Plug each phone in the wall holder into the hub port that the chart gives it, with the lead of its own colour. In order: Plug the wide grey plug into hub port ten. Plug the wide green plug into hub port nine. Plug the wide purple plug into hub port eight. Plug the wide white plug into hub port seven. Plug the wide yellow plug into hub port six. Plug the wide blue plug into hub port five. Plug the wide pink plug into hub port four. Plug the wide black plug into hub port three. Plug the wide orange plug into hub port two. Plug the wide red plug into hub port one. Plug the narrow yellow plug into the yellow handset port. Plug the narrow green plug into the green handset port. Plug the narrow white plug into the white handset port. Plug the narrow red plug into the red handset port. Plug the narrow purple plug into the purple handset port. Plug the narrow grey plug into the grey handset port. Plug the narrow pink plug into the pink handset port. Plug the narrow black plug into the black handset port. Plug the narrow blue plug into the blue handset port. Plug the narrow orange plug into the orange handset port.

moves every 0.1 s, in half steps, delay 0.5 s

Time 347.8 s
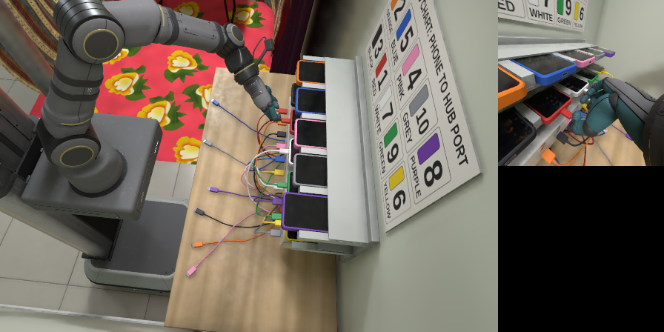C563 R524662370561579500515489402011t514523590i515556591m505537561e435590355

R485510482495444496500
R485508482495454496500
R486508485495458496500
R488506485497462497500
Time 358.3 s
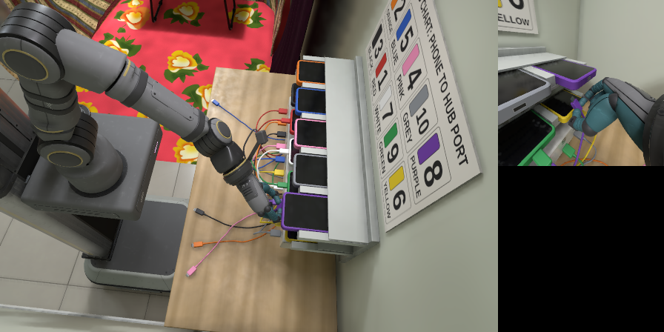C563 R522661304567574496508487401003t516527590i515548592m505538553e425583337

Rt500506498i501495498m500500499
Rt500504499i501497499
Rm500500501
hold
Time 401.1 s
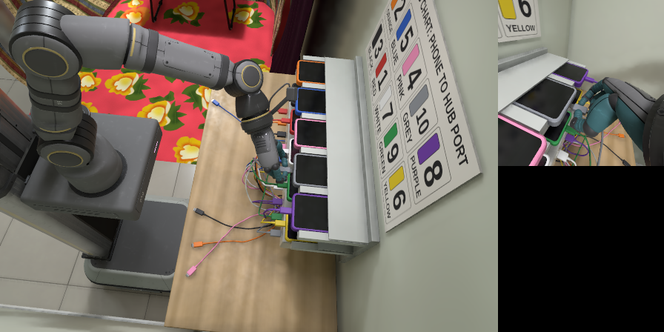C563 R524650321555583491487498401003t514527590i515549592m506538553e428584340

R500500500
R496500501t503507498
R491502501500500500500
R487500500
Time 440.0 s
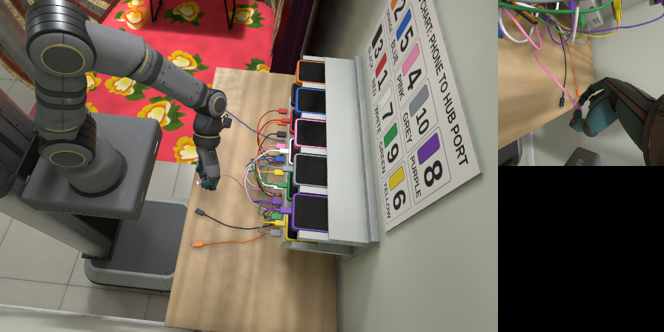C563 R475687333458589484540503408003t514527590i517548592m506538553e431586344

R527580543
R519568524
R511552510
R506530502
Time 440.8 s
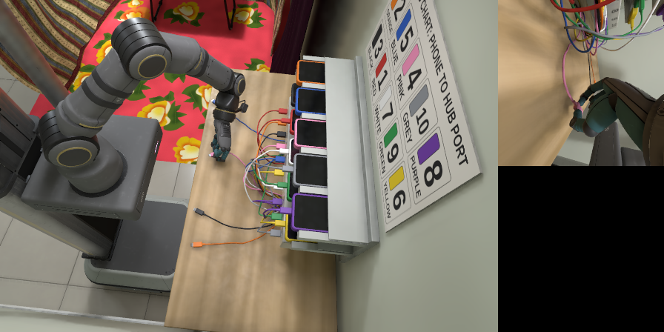C563 R480705361453586479526491404003t514527590i517548592m506538553e453607361

hold
hold
Rt501502499i501498499
Rt500501500i501500500m500501499
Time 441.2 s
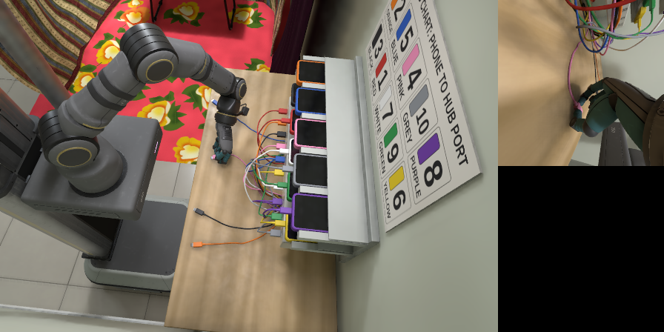C563 R481708361454586479526491404003t514527590i517548592m506538553e455609362

Rt500499500i500501500
Rt500498500i500502500
Rt500497500i499502500
Rt500496500i500503499
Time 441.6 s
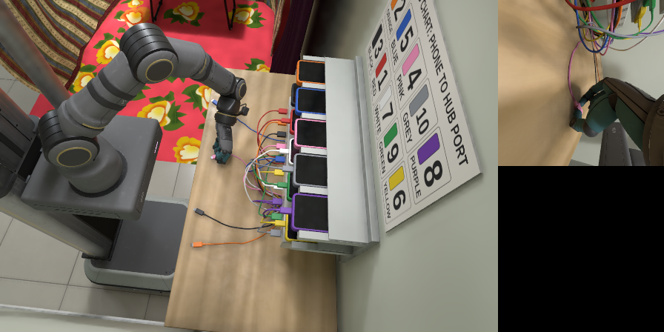C563 R481708361454586480526491404003t514527591i515548592m506537554e455609362

Rt500491501i499509499m500499503
Rt500491501i499507499m500498506
Rm500498506
Rt500495500m499499506
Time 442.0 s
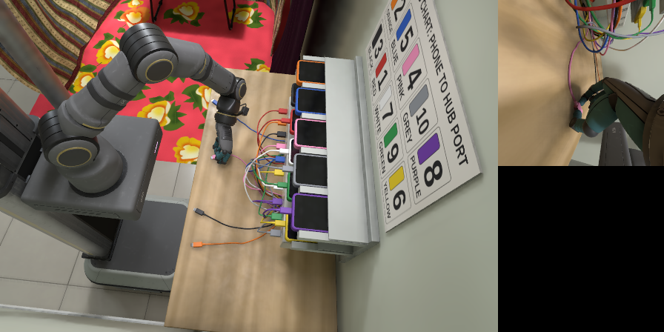C563 R481709361454586480526491404005t514526591i516550593m506538553e455609362

R500500500
Rt501499500m500501503
R500496500
R501492498t501501500
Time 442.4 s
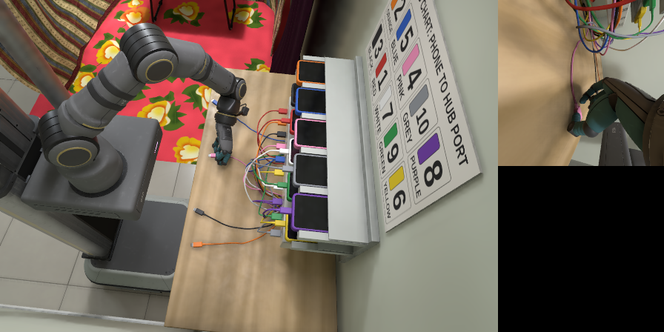C563 R481708361454586480526491404015t514519591i515557592m506537555e455609362

R501486498t501501500
R501480498t500504500
R501474498t500504500
R501466498
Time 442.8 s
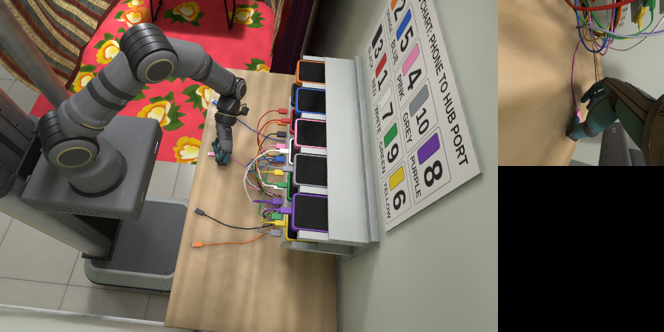C563 R481708361454586480526492404019t513516590i514558591m505536561e455609362

R501468498t500502500
R499478497
hold
hold
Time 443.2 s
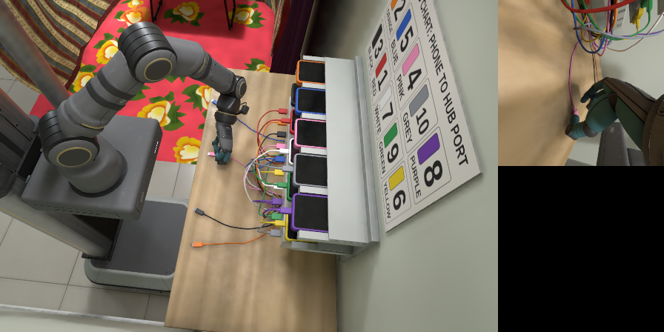C563 R481707361454586480527492404018t514517590i514558591m506537562e454608361

R501498498
hold
hold
R504490501503492497500i500499500
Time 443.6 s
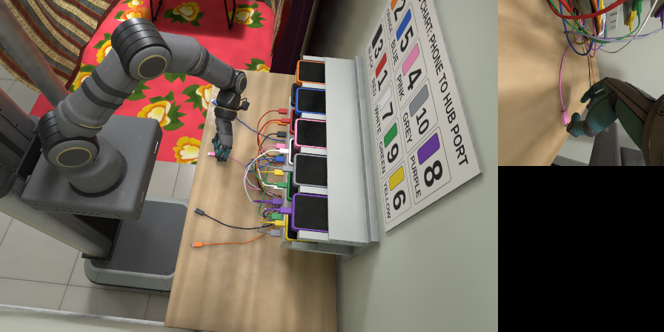C563 R481702361454586480526492404014t514521590i514558591m506537562e452605360

R507484504506482494500t500503499i500497499m500500499
R511484506513464487500t499500500i500499500m499500500
R513492506520450486500t500503499i500497499m500500499
R514498507525440483500t500501501i500500501m500500501
R514502507528434486500t500502500i500498500
R515502505529432489500t500500501i500501501
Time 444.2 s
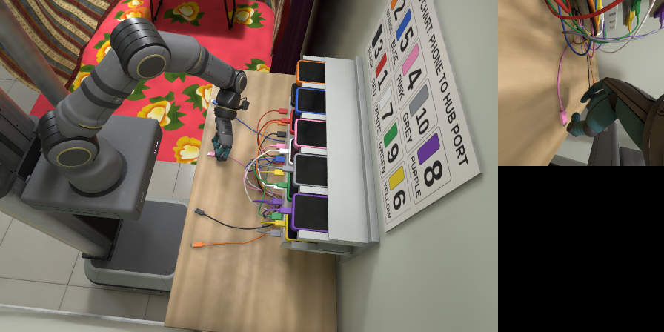C563 R481701361454586479527492404014t514521590i514558591m506537562e452605360

R514502503532430492500
R512502502531430496500i500501500
R511502499530428500500
R511500499527428503500
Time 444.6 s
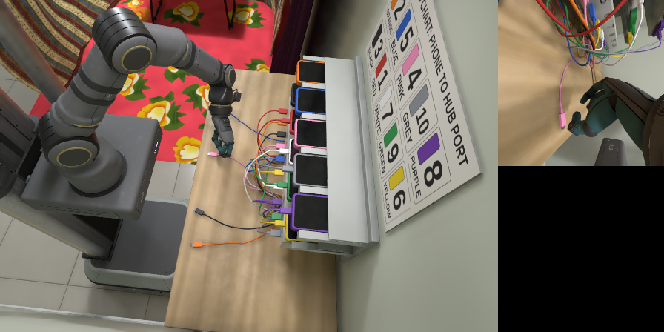C563 R484700362466591478549497413011t514523590i515555591m505537562e446598358

R511500498526428505500
R511500498523428506500
R511500498521426505500
R511500498520426505500
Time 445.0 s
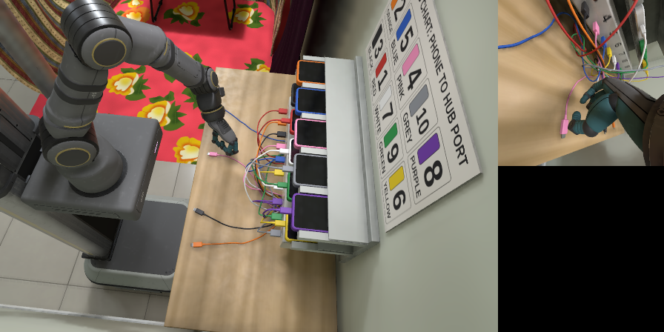C563 R486701363480596483579506439011t514523591i515556592m505537562e438591352

R510500497518426504500
R509498499516434501500e501498485
R507498498515442501500e503500491
R505498498516444501500
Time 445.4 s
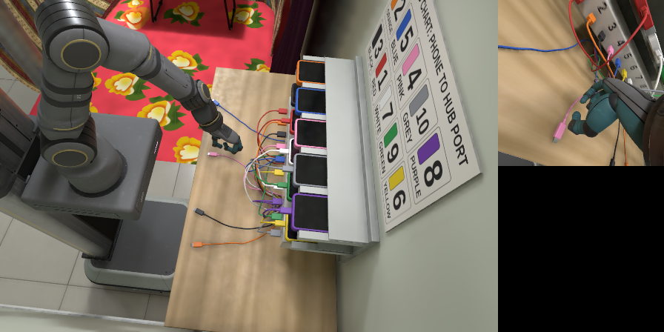C563 R488701364483598490596514478011t514523591i515556591m505537563e433587346

R504500495518442502500
R503500492520436503500
R502498494522432503500
R498498493526430505500
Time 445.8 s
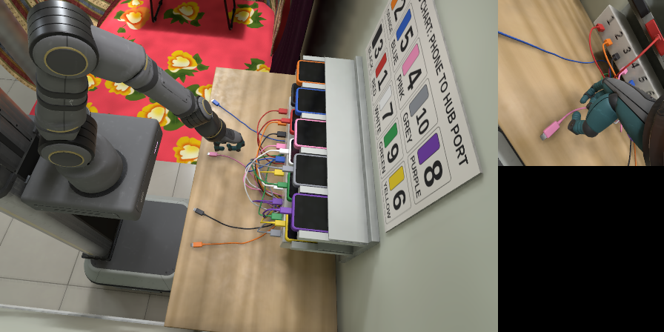C563 R490701364485599493596516521011t514523591i515556591m505537563e431586342

R495496490527428507500
R491496489528430512500
R486496487526430515500
R479496487524434521500
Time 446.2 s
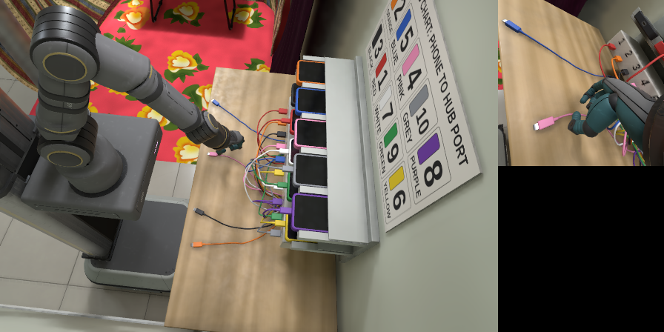C563 R491701363486599498584513553011t514523591i515556591m505537563e434587340

R473496486520440522500
R469504487515456518500
R465512490509472511500
R474514495
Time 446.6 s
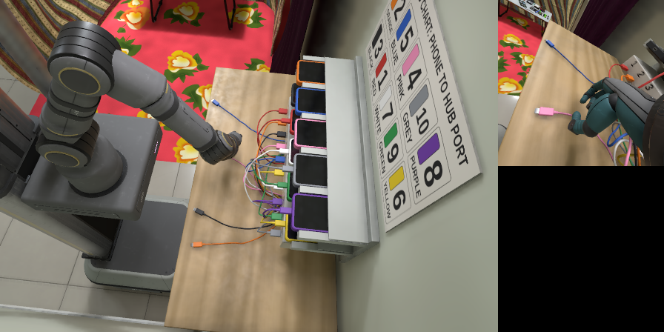C563 R490700363482598506555505583011t514523591i515556591m505537563e441590336

hold
hold
hold
hold
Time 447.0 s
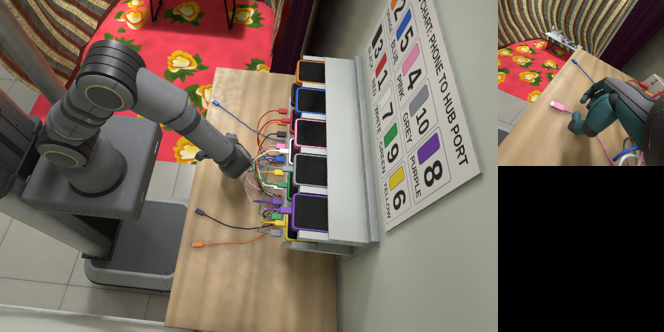C563 R486700361469595509523498597011t514523591i515556591m505537563e449596334

R490508509
R481518517
R481532519500498500500
R487538514
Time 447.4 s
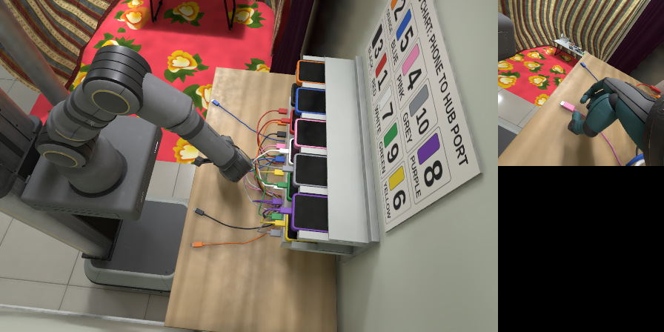C563 R482702360466594509517497598011t514523591i515556591m505537563e450597333

R493536508
R497528503
R500516500
R500508500
hold
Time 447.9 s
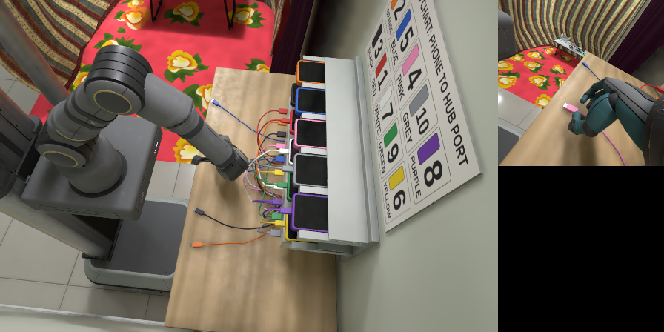C563 R480704363466594509517497598011t514523591i515556591m505537563e451598334

hold
hold
Rt500505500i500495500
R500504500
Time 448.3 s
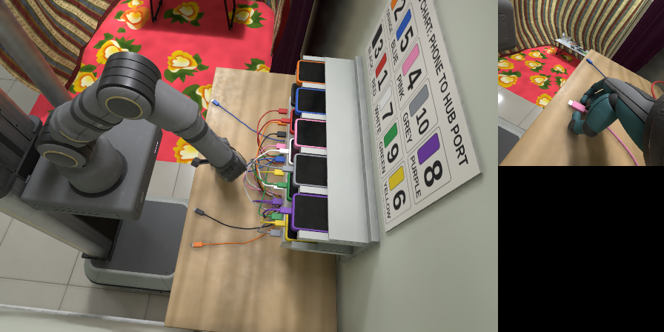C563 R479709364466594509516497599011t514523591i515556591m505537563e453600334

hold
R500504500i501495500
Ri500495500
Rt499499501i500499500
R500502500t499499500i500499499m500500499
R500498500t500503498i501496497m500500497
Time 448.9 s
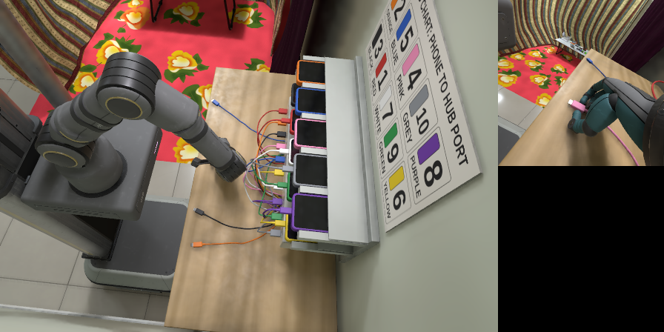C563 R479709364466594508516497599007t515525590i515553592m505537563e453600334

R500494500t500505498i501494497
R500488500m500500497
R500482500t500504499i501495499m500500497
R499478497t500502500i501497500
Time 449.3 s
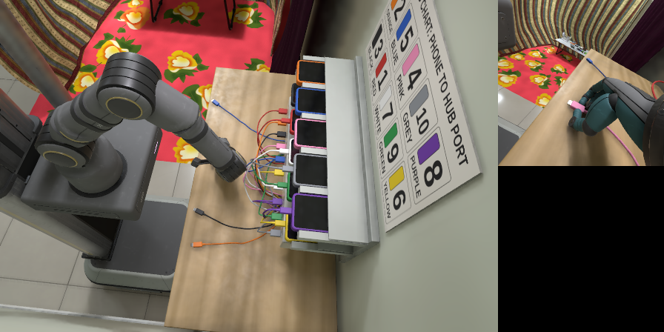C563 R479710364466594509516497599004t515527590i515550592m505537563e454601334

R499474497m500500497
R501474498
R501476498t500504499i500496498m500500497
hold
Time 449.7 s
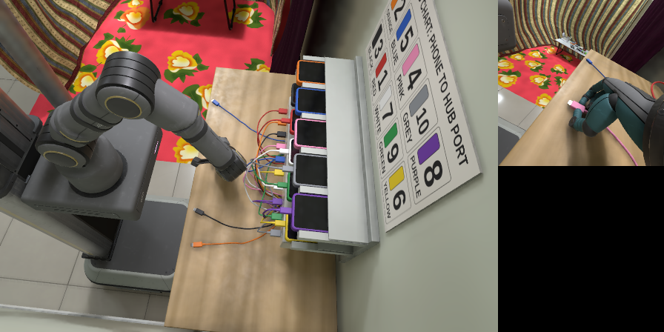C563 R479709364466594509516497599003t515527589i515549591m506537559e453600334

hold
hold
hold
hold
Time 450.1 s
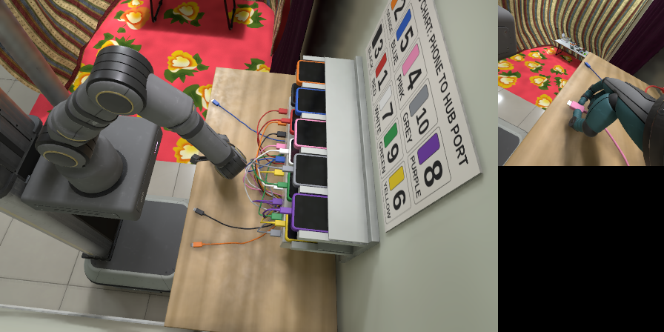C563 R479705364466594509516497599004t515527590i516549592m506537556e451598334

R504478499
R508454501500504500500
R517428500502520501500
R526416498503538499500
R535418495504554499500
R543426492504564499500
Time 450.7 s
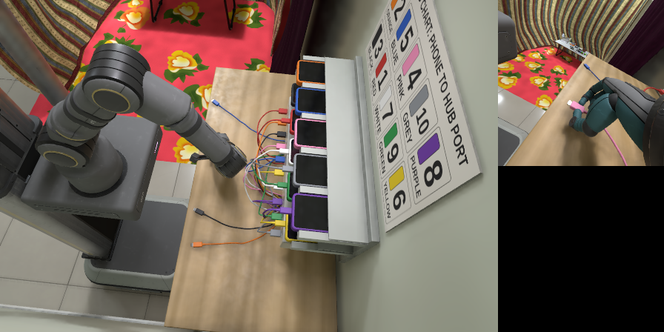C563 R479703364466594509516497599003t515527590i515549592m506537554e450597334

R546440490506568500500
R546448488504570499500
R545458486504570499500
R543462485503570499500
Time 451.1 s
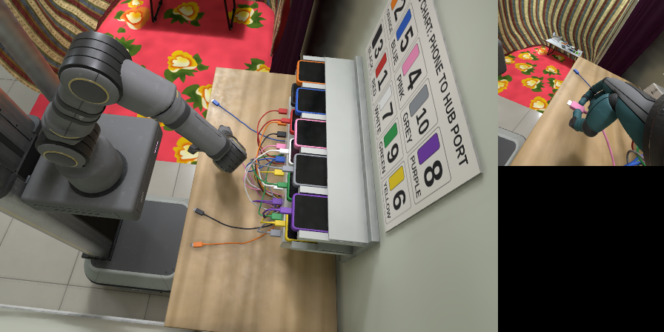C563 R482692364468594513529496596003t515527590i515549592m506537554e443592334

R541468485503570499500
R539470486503570499500
R537472485503570499500
R535472485503570499500
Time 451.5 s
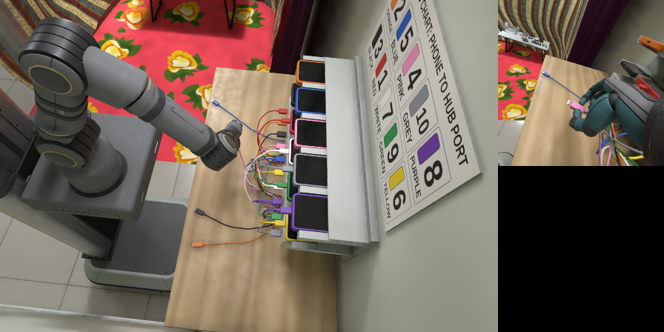C563 R490682363476593527563494578003t515527590i515549592m506537554e433586334

R534474486502570501500
R532474488502570501500
R532474488502570501500t501505498
R530474487500568500500t501506498i501495498
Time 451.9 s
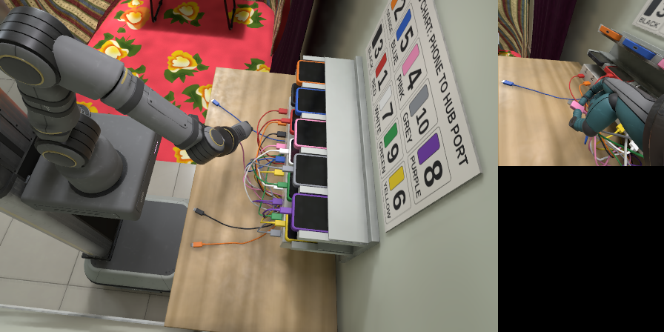C563 R497677361490593535588492546003t515527590i515549592m506537554e424583335

R527474488501562498500t501507497i501494497m500501499
R524478491501554498500
R520480492502550501500t501508496i501493496
R520478492502554501500t501506498i501495498m500500499
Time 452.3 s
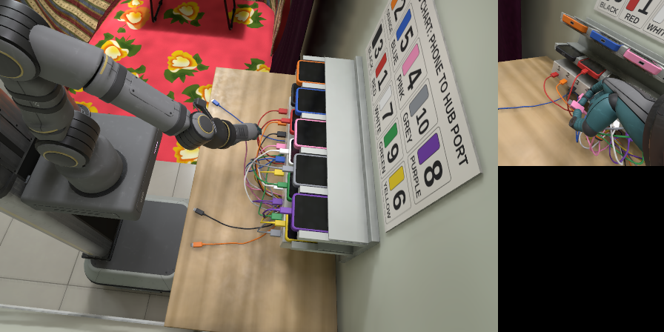C563 R503672358504593538599492508003t515527590i515549592m506537554e417582336

R520476490501560503500t501504498i501496498
R522472491501566503500m500500501
R523472489502568501500m500500501
R523472489502570501500t501505498i501495497
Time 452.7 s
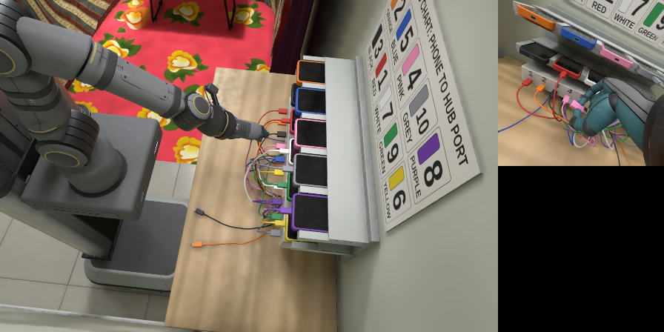C563 R508669356517592535596492473003t515527590i515549592m506538554e412581338

R521472488503570499500t501506498i501494497m500500499
R518472489502570501500t500507497i501493497
R515472488503570499500t500508496i501493496
R513472487503570499500i501492496e545512524
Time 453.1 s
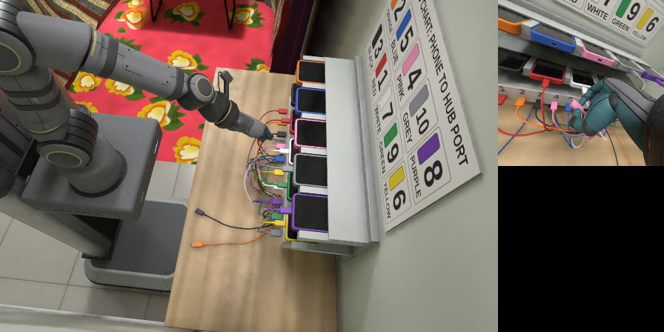C563 R512665355527592528581494442003t516527590i515549592m506538553e412581339

R509472486503570499500
R507472486503570499500
R505472485503568499500
R505472480503564499500
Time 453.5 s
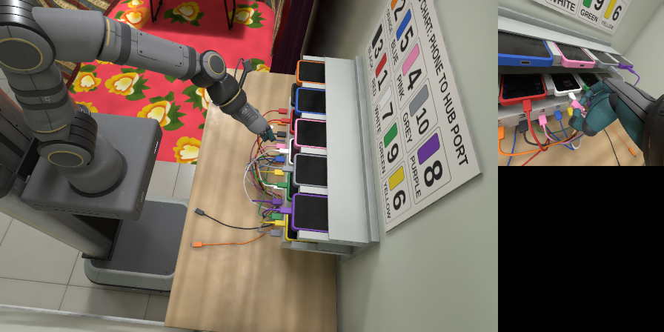C563 R515660353537592517552495415003t516527590i515549592m506538553e417582340

R507472479503556499500t501507497i501493497
R520478479502540501500t501506497i501494497
R534484482t501504498i501497498
R532490488m500500501
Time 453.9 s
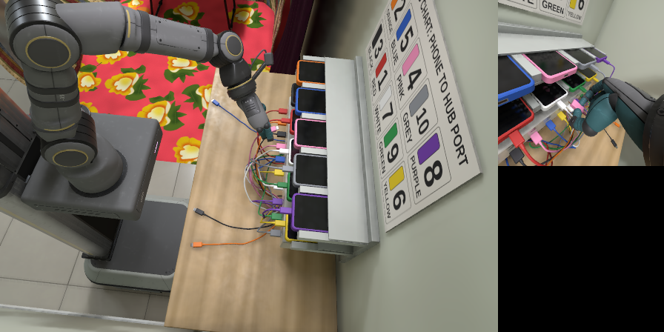C563 R517655350541591503514496401003t516528590i515549592m506538553e425584344

Ri501496498
Rt500504499
hold
R501500498m500500501
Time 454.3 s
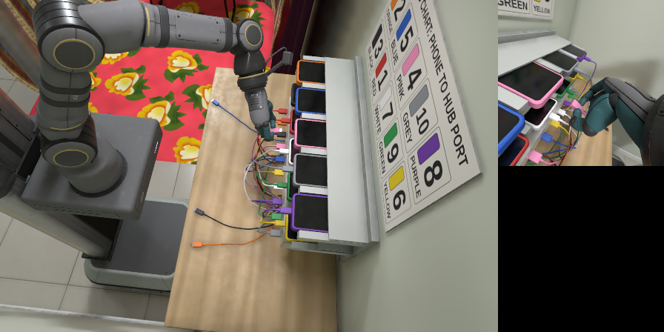C563 R518651347541591492484498401003t516528590i515549592m506538553e432587346

hold
hold
R505504498
R511508498
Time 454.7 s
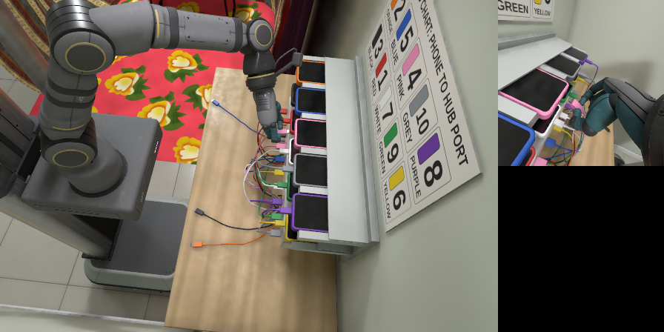C563 R522650346540591491482498402003t516528590i516549592m506538554e435588347

R516512497
R516512497
R511508498
hold
hold
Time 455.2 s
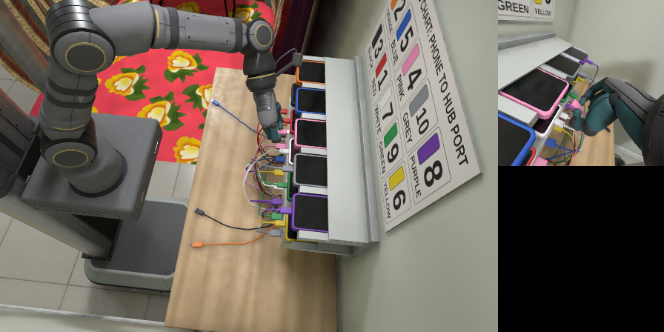C563 R522651346540591491483498402003t516527590i516549592m506538555e436588347

hold
hold
hold
R502498501
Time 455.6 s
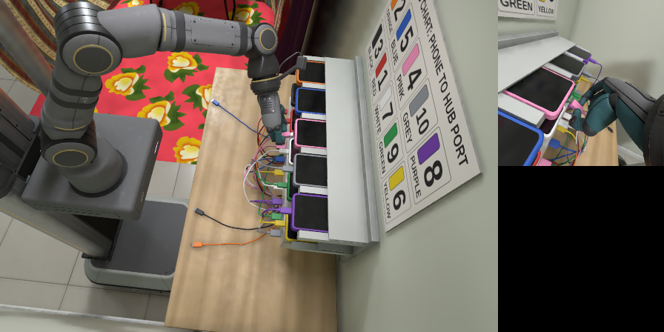C563 R524653345540591491483498402003t516527590i516549592m506538555e438590347

R504498499
R506498500
R507496498
R505492498
R503488497
R503488499t501504498
R505488498t502505498
R506488496t502506497i501494497m500500499
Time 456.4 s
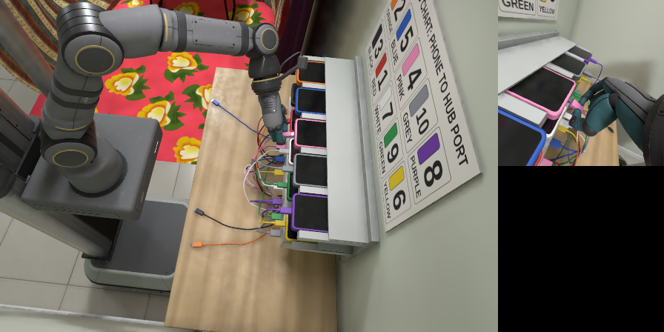C563 R525653346540591491483498402003t515527590i516549592m506538555e438590348

R508490496t502507497i501493497
R507490498i501493496
Rt502508496i501492495m500500499
hold
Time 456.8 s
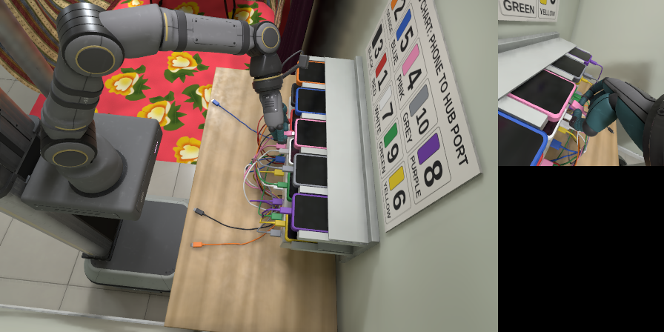C563 R525651345540591491483498402003t515528590i515549592m506538555e438590347

Ri502492496
hold
hold
Rt503512494i502487493
